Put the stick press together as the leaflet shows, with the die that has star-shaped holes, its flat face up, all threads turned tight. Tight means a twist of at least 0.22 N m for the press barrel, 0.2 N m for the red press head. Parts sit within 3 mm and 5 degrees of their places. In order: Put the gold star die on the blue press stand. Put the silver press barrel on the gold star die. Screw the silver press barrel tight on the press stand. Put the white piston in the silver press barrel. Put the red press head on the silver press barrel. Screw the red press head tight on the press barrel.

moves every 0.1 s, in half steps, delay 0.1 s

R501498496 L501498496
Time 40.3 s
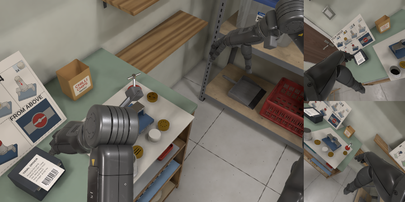C549 R561640411500600500412500548096t515488623i521606624m504606625r487607622l472604602e638644413 L464639331500600500588500452096t515512623i521394624m504394625r487393622l472396602e491628250

B504502500
B516507500
B531513500
B544518500
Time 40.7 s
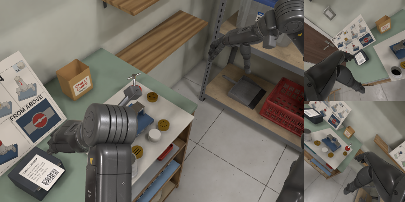C549 R559639411499600500412499548096t515488623i521606624m504606625r487607622l472604602e636644413 L461638331499600500588501452096t515512623i521394624m504394625r487393622l472396602e489628250

B550520500
B550520500
B543518500
B532514500
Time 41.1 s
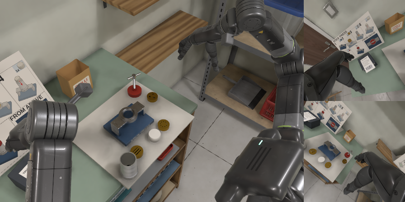C549 R534640414501600500412501548096t515488623i521606624m504606625r487607622l472604602e615644415 L437640334501600500588499452096t515512623i521394624m504394625r487393622l472396602e468628252

B517507500
hold
hold
hold
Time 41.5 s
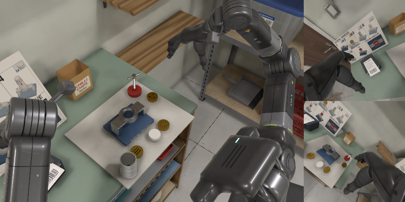C549 R528640414500600500412500548096t515488623i521606624m504606625r487607622l472604602e606645416 L431639334500600500588500452096t515512623i521394624m504394625r487393622l472396602e459628253

hold
R490500499
hold
hold
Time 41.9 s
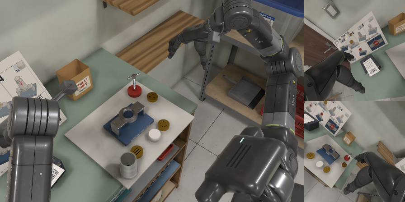C549 R529640415500600499412500548096t515488623i521606624m504606625r487607622l472604602e606644416 L431639335500600500588500452096t515512623i521394624m504394625r487393622l472396602e459628253

hold
hold
hold
hold
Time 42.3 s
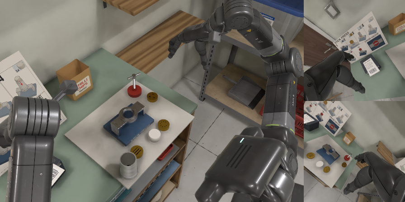C549 R529640415500600500412500548096t515488623i521606624m504606625r487607622l472604602e606644416 L432639335500600500588500452096t515512623i521394624m504394625r487393622l472396602e459628253

hold
Ri501500500r500487501l500497502
Ri502500500m501500500r500460494l502476507
Rm502500500r502439468l506444494
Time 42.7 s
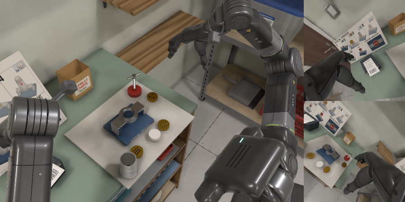C549 R529640415500600500412500548096t515488623i522606624m504606625r487600622l472603603e606644416 L431639335500600500588500452096t515512623i521394624m504394625r487393622l472396602e459628253

Ri502500500m502500500r503448451l507438465
Rr502474452l505460454
Rr501494472l502489463
Rl500500487
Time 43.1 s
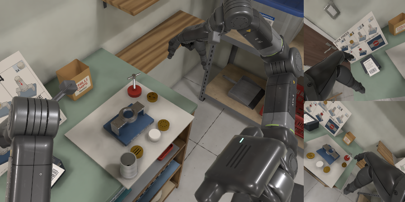C549 R529640415500600500412500548096t515488623i524605624m506606625r490540572l479537569e606644416 L431639335500600500588500452096t515512623i521394624m504394625r487393622l472396602e459628253

Rt500501500i500497501m500499500l500501494
R497506501500502500500t500506501i500490501m500493500
R490518505500506500500t500511501i500485501m500488500
R478544516500514500500t500515501i500488500m500488500
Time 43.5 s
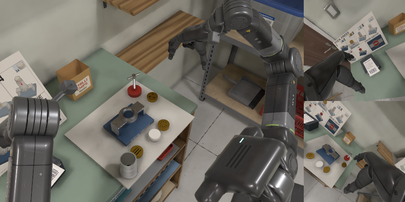C549 R529640415500600500413500549094t515491624i524598626m506602625r490540566l478539560e606644416 L431639335500600500588500452096t515512623i521394624m504394625r487393622l472396602e459628253

R467566525500522500500t500513501i500490500m500488500
R460584533500528500500t500512500i500496500m500488500
R457590536502530501500t500505500i500495500m500494500
R457592536502530501500t500504500i500496500m500495500
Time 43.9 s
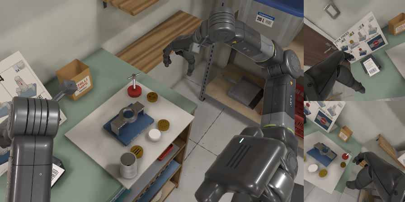C549 R522654420500600499421501561065t515507625i524587626m506587625r490540566l478539560e606648417 L431639335500600500588500452096t515512623i521394624m504394625r487393622l472396602e459628253

R455594536502530501500t500504500i500498500
R454594538500532500500t500499500m500499500e481508506
R452596537500532500500t500501500i500499500m500499500e475502506
R452594537502530501500t500510499i500494499m500494499r500501498l501500498
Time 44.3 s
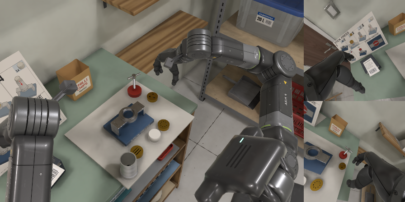C549 R513672428501600499435501576060t515510625i524584626m506584625r490540566l478539560e603651419 L431639335500600500588500452096t515512623i521394624m504394625r487393622l472396602e459628253

R455594536502530501500t500500499i500501500m500499500r500501500l501500500
R460588533501528503500t500499500i500501500
R466580527501524503500t500496500i500502500r500500501l500500501
R477562520502516501500
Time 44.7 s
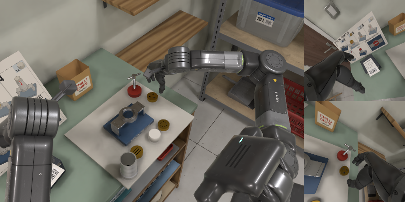C549 R505690435500600499450501587057t515511624i524584625m506583625r490541566l479539559e597652420 L431639335500600500588500452096t515512623i521394624m504394625r487393622l472396602e459628253

R487542508502510501500
R495518503
hold
R501498498
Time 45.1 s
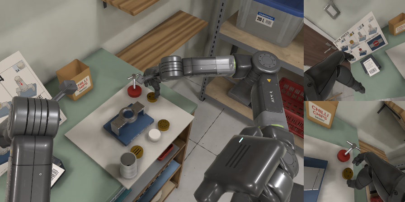C549 R502698437500600500456500590057t515511624i524583625m506583625r490540566l479539560e593654421 L431639335500600500588500452096t515512623i521394624m504394625r487393622l472396602e459628253

hold
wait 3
R501494496
hold
R501494496
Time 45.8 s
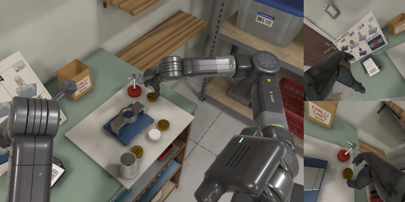C549 R502698437500600500456500590057t515511624i524583625m506583625r490540566l479539560e593654421 L431639335500600500588500452096t515512623i521394624m504394625r487393622l472396602e459628253

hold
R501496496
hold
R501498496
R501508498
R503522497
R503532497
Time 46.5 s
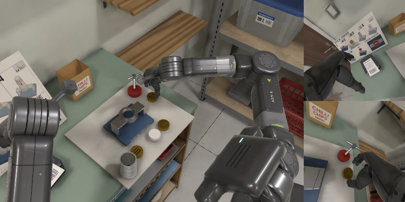C549 R502698437500600500456500590057t515511624i524583625m506583625r490540566l479539560e593654421 L431639335500600500588500452096t515512623i521394624m504394625r487393622l472396602e459628253

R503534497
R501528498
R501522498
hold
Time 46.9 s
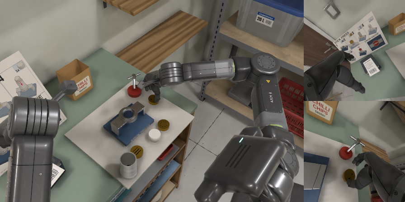C549 R503704437500600500456500590057t515511624i524583625m506583625r490540566l479539560e593656421 L431639335500600500588500452096t515512623i521394624m504394625r487393622l472396602e459628253

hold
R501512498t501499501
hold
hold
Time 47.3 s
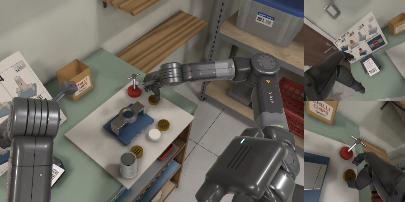C549 R502705437500600500456500590057t514511624i524583625m506583625r490540566l479539560e593656421 L431639335500600500588500452096t515512623i521394624m504394625r487393622l472396602e459628253

R503506499
R503494497t502499501
R505484491t503499501
R511478480
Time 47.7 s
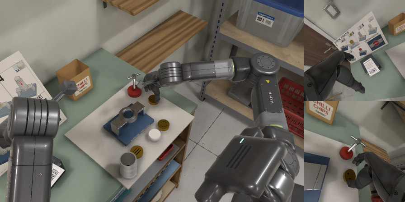C549 R502704437500600499456501590057t514511625i524583625m506583625r490540566l479539560e593656421 L431639335500600500588500452096t515512623i521394624m504394625r487393622l472396602e459628253

R512486477
R509504480t499501500e506496500
R504520489
R501522496t499501499
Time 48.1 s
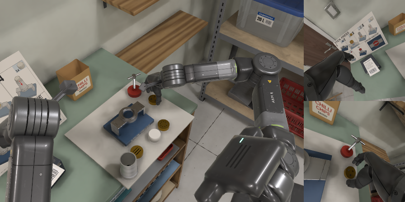C549 R504704434500600500456500590058t516510625i524583625m506583625r490540566l479539560e594656421 L431639335500600500588500452096t515512623i521394624m504394625r487393622l472396602e459628253

R501516498
hold
hold
hold
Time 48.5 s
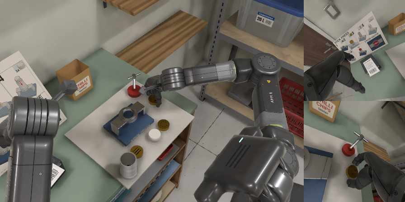C549 R504707434500600500456500590057t515511624i524583625m506583625r490540566l479539560e594656421 L431639335500600500588500452096t515512623i521394624m504394625r487393622l472396602e459628253

hold
Rt500503500i500496500m500497500
Rt500505500i500495500m500495500
Ri500495500
Rt500505500i500495500m500495500
Ri500495500m500495500
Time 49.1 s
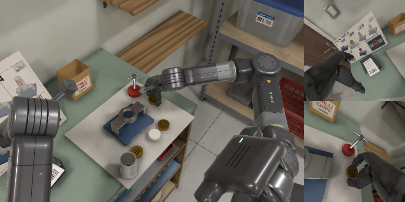C549 R504707434500600500456500590049t516515624i524578625m506579625r490540566l479539560e594656421 L431639335500600500588500452096t515512623i521394624m504394625r487393622l472396602e459628253

Rt499504500m500495500
Ri500496500m500495500
Rt500499500i500501500m500495500
Rt500499500i500501500m501500500
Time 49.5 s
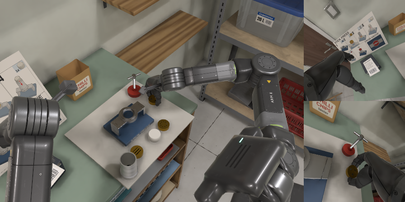C549 R504707434500600500456500590041t515518624i524574625m506573626r490540566l479539560e594656421 L431639335500600500588500452096t515512623i521394624m504394625r487393622l472396602e459628253

Rt500505500i500498500m500499499
Rt500510499i500495500m500496499r500500497l501500498
Rt501512498i499494499m500494498
R501494498r500500497l501500497
R501486498t501512498i499493499m500493498r500500497l501500497
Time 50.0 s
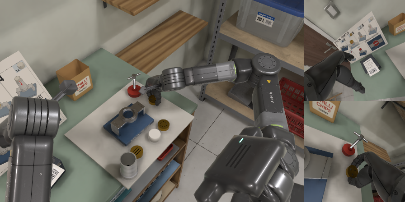C549 R504707434500600500456500590039t515519624i524573625m506573625r490540564l479539558e594656421 L431639335500600500588500452096t515512623i521394624m504394625r487393622l472396602e459628253

R499472496
R494450487499498502500r500500497l500500498
R485432476497494503500t500512498r500500497l500500498
R473418462496492505500
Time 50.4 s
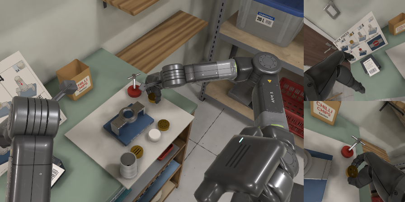C549 R503701433499600500455500589038t515519624i524572626m506572625r490540561l479539555e594655421 L431639335500600500588500452096t515512623i521394624m504394625r487393622l472396602e459628253

R464416448496490505500i499494499r500501497l500501498
R455424437496488507500e461464496
R450440427495488509500e454462493
R443462418495488509500r500501499l500501499
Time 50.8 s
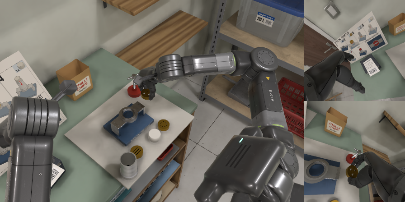C549 R496686423495600497449501586038t515519624i524572626m506572625r490541558l479540553e589650421 L431639335500600500588500452096t515512623i521394624m504394625r487393622l472396602e459628253

R440482413495488509500
R441498417496488507500
R450504429496490507500m500494499r499501499l500501499
R466508451
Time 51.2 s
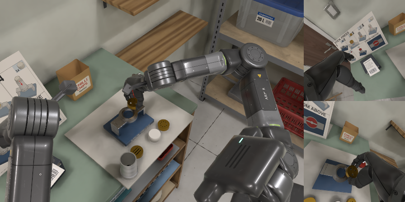C549 R484684407491599493443500582038t515519624i524572626m506572625r490542557l478541552e579645419 L431639335500600500588500452096t515512623i521394624m504394625r487393622l472396602e459628253

R482506471499496504500
R496504488
R500500494
hold
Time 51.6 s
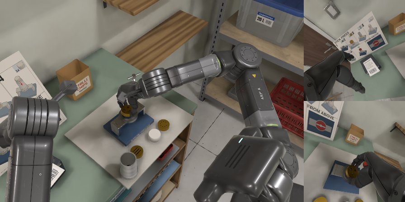C549 R481685402489599492441500580038t515519624i524572626m506572626r490542556l478542551e573644419 L431639335500600500588500452096t515512623i521394624m504394625r487393622l472396602e459628253

hold
R501502498
R501508498503500499500
R503512499
R503508499
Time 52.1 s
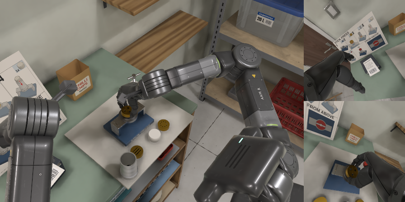C549 R481687402489599493441500580038t515519624i524572626m506572626r490542556l478542551e573645419 L431639335500600500588500452096t515512623i521394624m504394625r487393622l472396602e459628253

R506504502
R508502502502502501500
R506502502506500496500
R501502498510500489500e476480490
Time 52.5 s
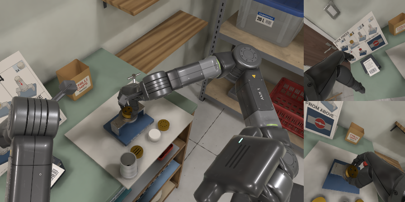C549 R481688403489599494441499581038t515519624i524572626m506572626r490542556l478542551e574646419 L431639335500600500588500452096t515512623i521394624m504394625r487393622l472396602e459628253

R494500494512500483500
R492500491512500483500
R496500492508500490500
R499498496
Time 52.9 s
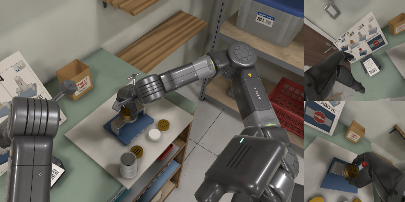C549 R481689403499600501441499581038t515519624i524573626m506572626r490542556l478542551e569642417 L431639335500600500588500452096t515512623i521394624m504394625r487393622l472396602e459628253

R501496496
hold
hold
Rt500506499i500497499m500497499
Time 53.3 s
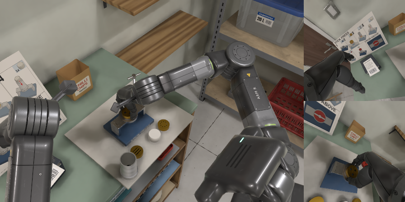C549 R481689402500600501441499581038t515519624i524573626m506572626r490542556l478542551e567641417 L431639335500600500588500452096t515512623i521394624m504394625r487393622l472396602e459628253

R501498498t501500500i500499500m500499500
Rt500499500i500501500m500501500
R501496498t500498500i500502500m500502500
R501488496t500498500i500503500m500503500
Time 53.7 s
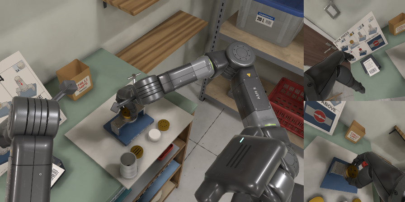C549 R481689403500600501441499581041t515517624i524574626m506573626r490542556l478542551e567642417 L431639335500600500588500452096t515512623i521394624m504394625r487393622l472396602e459628253

R501476492t500497500i500503500m500503500
R502466475t500492500i500508500m500509500r500500503l501498502
R505462453500496500500i500509500m500510500r500499504l501498503
R507468422501492498500r501497504l501498506
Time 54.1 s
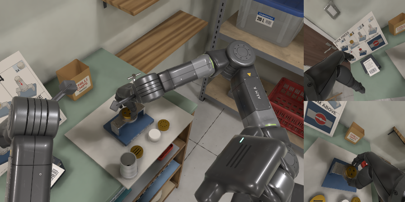C549 R481685400500600501441499581052t515512624i524579626m506579626r490542558l478541552e567640416 L431639335500600500588500452096t515512623i521394624m504394625r487393622l472396602e459628253

R508476399500488500500r500499505
R508484387500488500500l500499503
R509486383498488499500r500500504l500500502
R510488381498488499500r500500502l500500502
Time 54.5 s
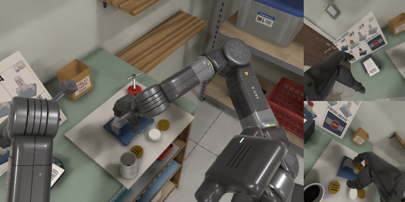C549 R482681382500600501435499576061t515509624i524585626m506585626r490541563l478539557e561636413 L431639335500600500588500452096t515512623i521394624m504394625r487393622l472396602e459628253

R509492383498486499500r500500502e447468462
R508500398498488499500r500500502
R507508414498490499500
R505512445
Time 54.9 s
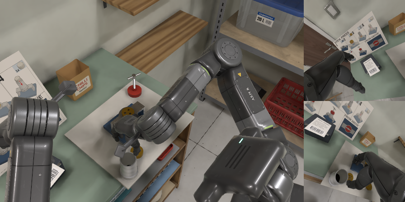C549 R483680361500600500429500571062t515509624i524585626m506585626r490540566l478539559e552630406 L431639335500600500588500452096t515512623i521394624m504394625r487393622l472396602e459628253

R503514472500496500500
R503508490
hold
R503500499
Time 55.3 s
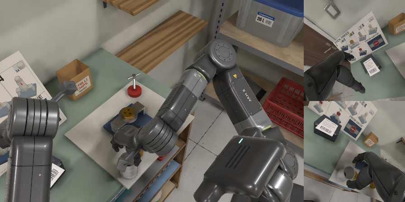C549 R484683355500600500428500569062t515509624i524585626m506585626r490540566l478539559e547629403 L431639335500600500588500452096t515512623i521394624m504394625r487393622l472396602e459628253

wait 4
R502498501
hold
hold
hold
R500510500
R500522500
